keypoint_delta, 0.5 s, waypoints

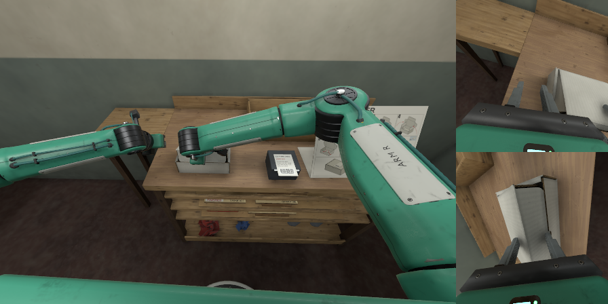R -103 507 486, 1 82 58, -2 58 -82, 56. L -286 484 513, -3 73 68, 100 -4 8, 36. Base. Head 3 46. Camera 618, 0 72 70, 100 0 0

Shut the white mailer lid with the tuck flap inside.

R501490537498570428497512370 L484462605504560388505558379 B500500500
